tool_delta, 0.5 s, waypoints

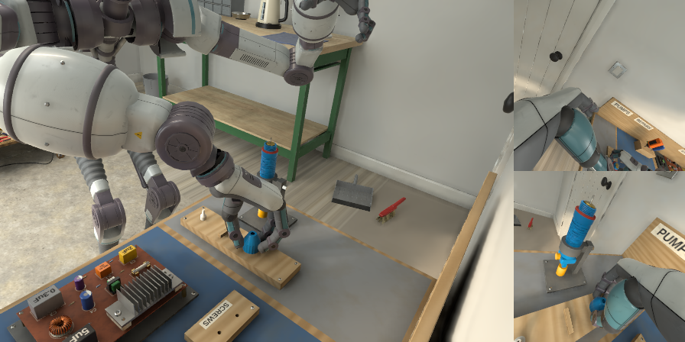R 26 449 515, 0 100 0, 100 0 8, 23, tips 21 35 153, 34 79 155, 9 79 154. L 184 87 868, -42 40 -81, -90 -27 33, 119, tips 21 14 152, 30 -130 154, 6 -130 154. Camera 488, 4 50 86, 100 -8 0

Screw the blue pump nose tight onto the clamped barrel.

R502501475500501499485t502515496i499492498m500495499 L500500500
